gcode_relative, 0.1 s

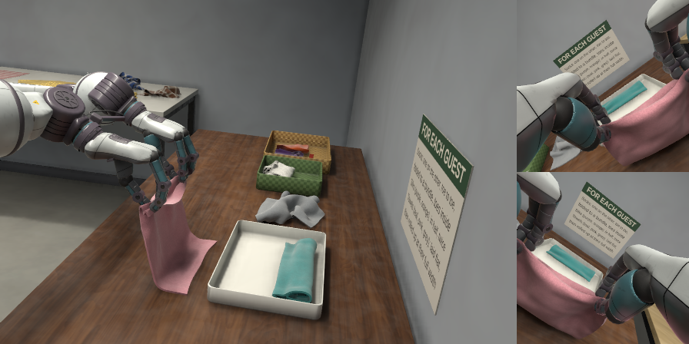R 907 -25 989, 35 -1 -94, 94 4 35, 1, tips 23 47 152, 29 69 154, 6 67 154. L 912 152 988, 34 -1 -94, -93 9 -34, 0, tips 22 -48 152, 30 -69 155, 6 -67 154. Base. Camera 1219 -923 1402, -10 94 -33, 99 13 9

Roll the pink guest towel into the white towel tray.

T1 G91 G1 X-8.1 Y0.3 Z-7.1 A0.0 B0.0 C0.0 S0.0
T2 G91 G1 X-9.1 Y-0.4 Z-8.0
